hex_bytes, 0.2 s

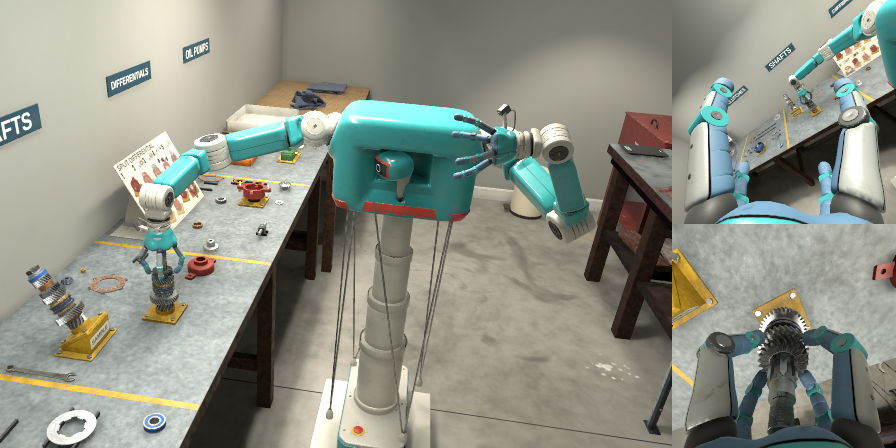R -421 816 1355, 1 100 -1, 98 0 18, 57, tips 0 -35 122, 35 0 122, 0 35 122, -34 0 122. L 305 392 1260, -98 14 12, 10 -12 99, 126, tips 0 73 123, 73 0 123, 0 -73 123, -73 0 123. Base. Camera 957, 3 43 90, 100 -6 0

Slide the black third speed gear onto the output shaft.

8008008008008008007A380080180D80280080D80080380D7FB80080D800800800800800800000800800800800800800800800800800800800800800800
